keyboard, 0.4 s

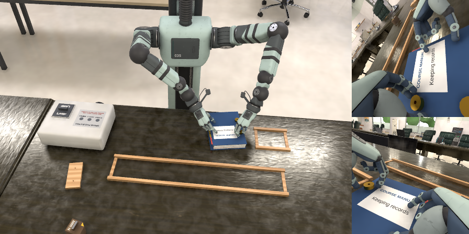R 183 1126 1064, 65 76 2, 6 -2 -100, 34, tips 17 8 105, 15 73 106, 5 37 61, -8 34 54. L 305 1121 1031, 0 100 -1, 66 1 75, 35, tips 12 -16 104, 20 -63 105, 5 -63 105, -9 -34 56. Base. Camera 1170, 0 71 71, 100 0 0

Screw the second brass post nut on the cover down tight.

R> z4 L> a2 f1 x12 thumb 0 -7 0 index 0 7 0 middle 0 8 0
